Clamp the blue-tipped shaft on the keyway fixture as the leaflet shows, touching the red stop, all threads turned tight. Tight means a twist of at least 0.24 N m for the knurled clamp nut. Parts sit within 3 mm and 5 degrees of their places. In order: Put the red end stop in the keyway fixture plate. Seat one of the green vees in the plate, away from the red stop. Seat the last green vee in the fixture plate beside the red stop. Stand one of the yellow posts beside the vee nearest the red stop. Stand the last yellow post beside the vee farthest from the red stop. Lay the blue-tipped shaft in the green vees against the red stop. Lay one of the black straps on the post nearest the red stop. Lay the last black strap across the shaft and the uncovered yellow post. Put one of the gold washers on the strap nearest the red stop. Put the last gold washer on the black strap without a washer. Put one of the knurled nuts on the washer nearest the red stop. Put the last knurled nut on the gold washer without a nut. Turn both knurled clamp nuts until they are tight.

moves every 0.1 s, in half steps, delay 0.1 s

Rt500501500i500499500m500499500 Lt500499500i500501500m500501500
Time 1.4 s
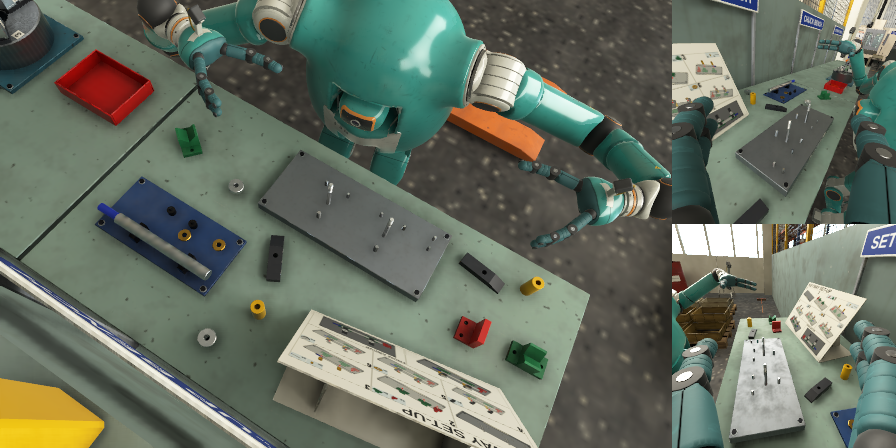C564 R476653389575506434435491425126t500425646i512574647m488574647e420707473 L608663339401510496496492600126t500575645i512426647m488426647e678694405

R485502502508502502500t500509500i500491500m500491500 Lt500491500i500509500m500509500
R461504506519504505500t500512500i500488500m500488500 Lt500488500i500512500m500512500
R443506506533508508500t500511500i500489500m500489500 Lt500489500i500511500m500511500
R433508503545512511500t500508499i500490499m500490499 Lt500492500i500511500m500511500
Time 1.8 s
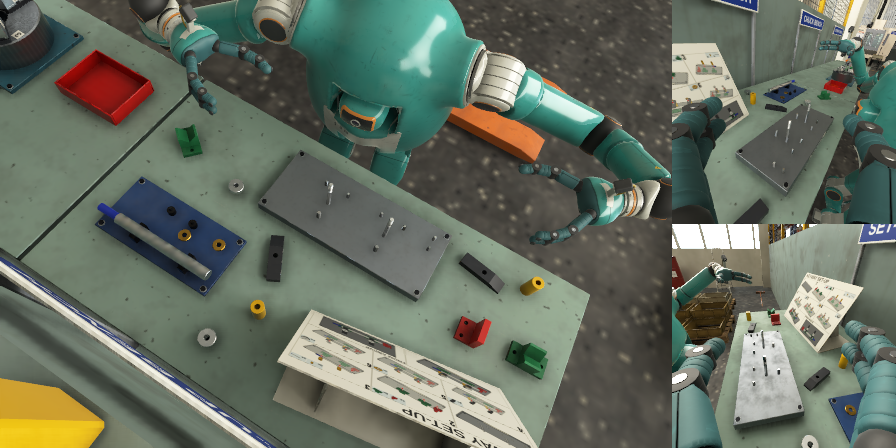C564 R469654389573517433433498426109t500436646i512562647m488562647e418701476 L608663339401510496496492600109t500564646i512438647m488438647e678695405

R434510501550518515500t500507500i500489500m500489500 Lt500493500i500511500m500511500
R438510500550522515500t500506500i500489500m500489500 Lt500494500i500511500m500511500
R440512499547524516500t500506500i500488500m500488500 Lt500494500i500511500m500511500
R445514498547528516500t500507500i500489500m500489500 Lt500494500i500511500m500511500
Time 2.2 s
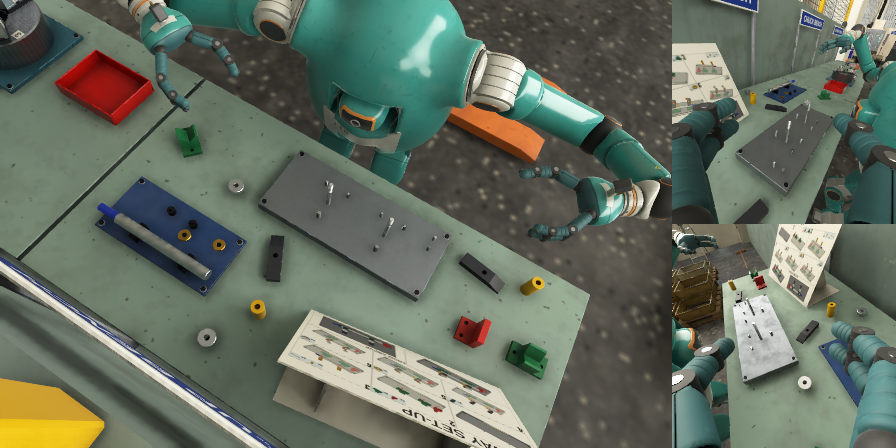C564 R455657390559549436422515439088t500444646i512549647m488549647e413681480 L608663339401510496496492600089t500556646i512450647m488450647e678695405

R449514499545532518500t500508500i500496500m500496500 Lt500493500i500511500m500511500
R451514498541532519500t500508500i500495500m500495500 Lt500492500i500511500m500511500
R451516498539534518500t500509500i500496500m500496500 Lt500491500i500512500m500512500
R452518496538538520500t500498500i500499500m500499500 Lt500491500i500511500m500511500
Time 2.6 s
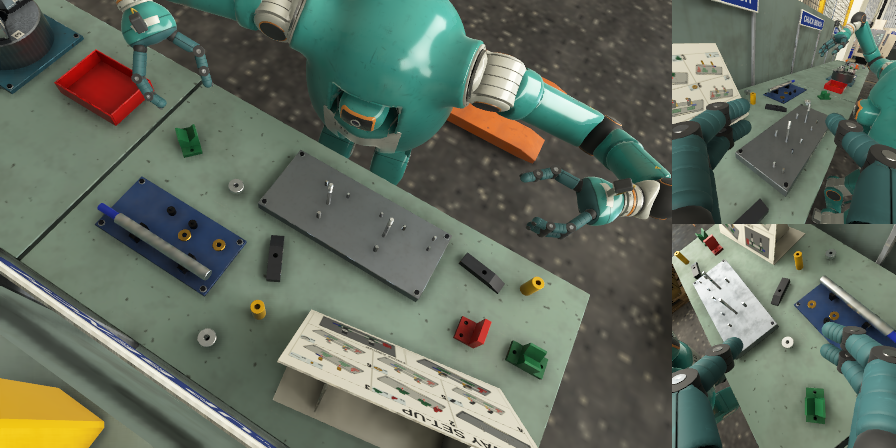C564 R443661389537574444408519466072t500453646i512542647m488542647e411665479 L608663339401510496496492600067t500547646i512463647m488463647e678695405

R453520496534540521500t500507499i500491499m500491499 Lt500491500i500505500m500505500
R453522496531542523500t500501500i500499500m500499500 Lt500491500i500504500m500504500
R452528496527542523500t500504500 Lt500489500
R452532496524542527500t500502500 Lt500496499i500506499m500506499
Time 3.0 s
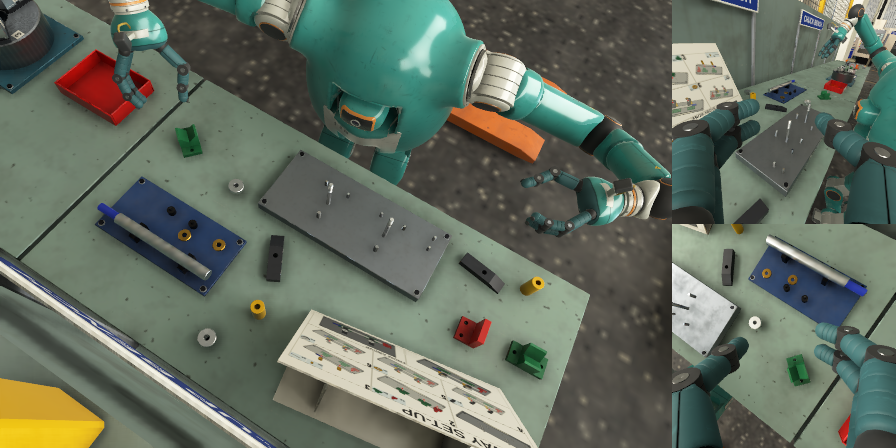C564 R433666389508590457400508499066t500456646i512539647m488539647e412653476 L608663339401510496496492600049t500536646i512470647m488470647e678694405

R453542496522542528500i500501500m500501500 Lt500485496i500514497m500514497
R455552497518542527500 Lt500495499i500503499m500503499
R466554495512536524500 Lt500499501i500496501m500496501
R482548497508526518500
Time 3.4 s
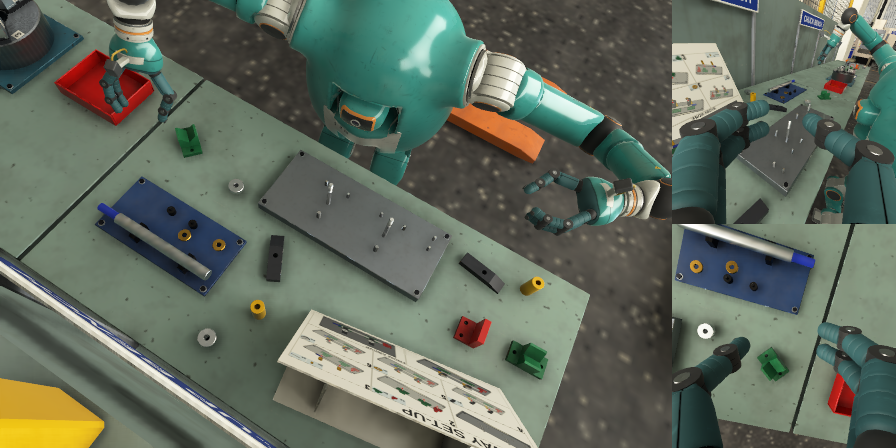C564 R423677388480594472405488528065t500458645i512540647m488540647e412646472 L608663339401510496496492600035t500528645i512476646m488476646e678694405

R492534500505516512500 Lt500502501
R498516500
R500504500
hold
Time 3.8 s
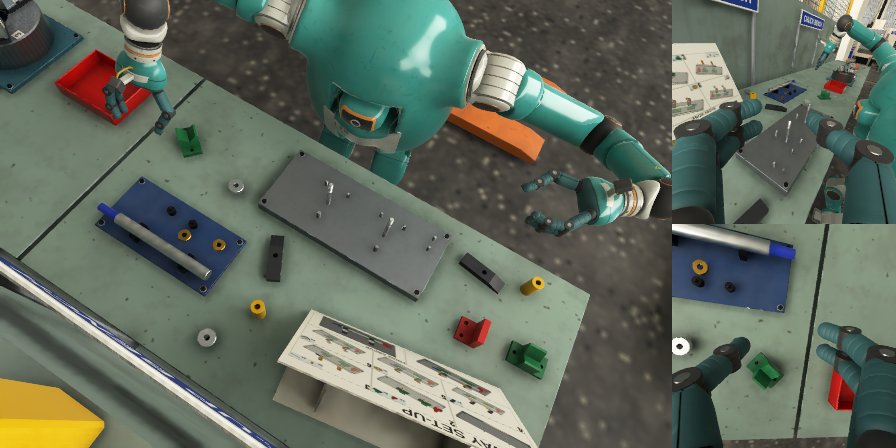C564 R421681388473593476408482534065t500458645i512540647m488540647e413645471 L608663339401510496496492600042t500530646i512471647m488471647e678694405

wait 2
L498502500502500500500
L495504497506502500500
L491506496511502499500e497502487
L487506495515502498500e496506484
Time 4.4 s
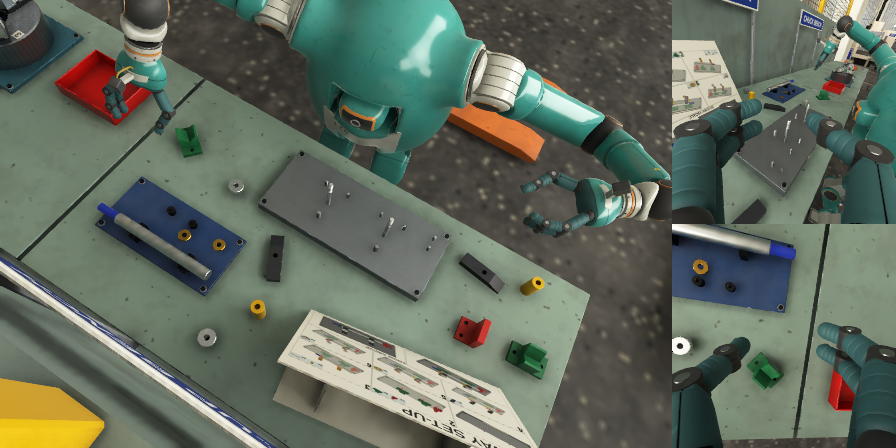C564 R421681388473593475408482534065t500458645i512540647m488540647e413645471 L607663339401511498496488599042t500530646i512471647m488471647e678694404

L484510492519502499500e495506480
L480512491521504497500e496502476
L476514490526504496500e494504474
L472514489528504495500e492504469
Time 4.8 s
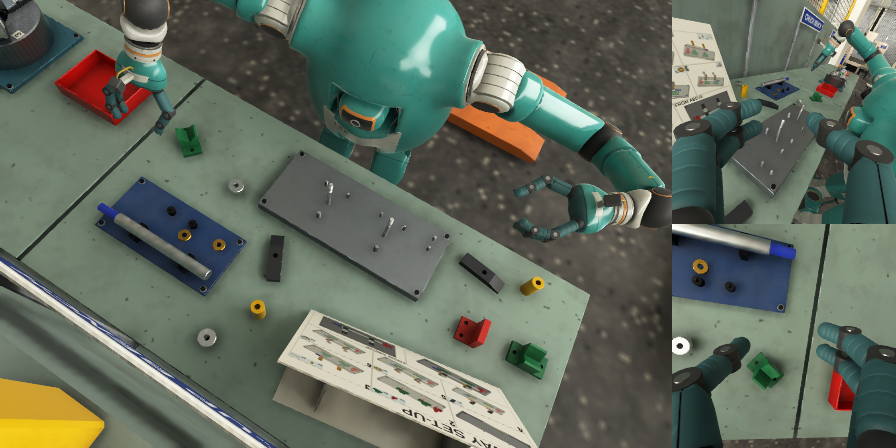C564 R421681388473593475408482534065t500458645i512540647m488540647e413645471 L603666337401512502499472596042t500530646i512471647m488471647e677695399

L468516488533504494500e490504466
L466518487537504491500e489504462
L462520488540504490500e490500460
L460520488540504488500e488498458
